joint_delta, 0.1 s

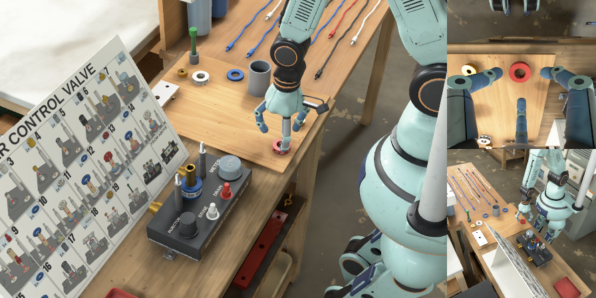R joints -6 20 141 -1 13 -53, 297 34 60, 0 1 -100, 50 86 0, 69, tips 0 -42 144, 37 22 145, -37 21 145. Torso joints 309. Base. Camera -49 1047 1067, 31 -63 -71, -89 -45 1

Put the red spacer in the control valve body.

R504512505484482511501t500499501i501500500m500500500
